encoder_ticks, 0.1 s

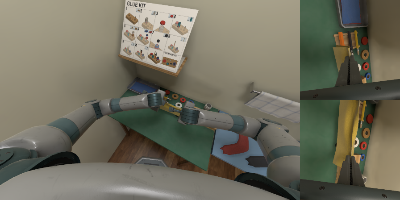R joints 45 39 -81 134 14 -104 13, 506 -189 169, 57 -15 -81, 75 -32 58, 2. L joints 46 18 -75 115 17 -90 149, 574 -33 169, 56 -17 -81, 75 -32 58, 2. Torso joints 855. Base. Head 6 54. Camera 128 6 799, 58 6 -81, 10 -100 0
2559,2497,1126,3569,2211,865,2197,2,2567,2251,1196,3351,2245,1025,3745,2,855,0,0,2048,2113,2666

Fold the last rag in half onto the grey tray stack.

2558,2494,1125,3568,2210,863,2197,3,2566,2252,1195,3352,2243,1026,3746,3,855,0,0,2048,2113,2666
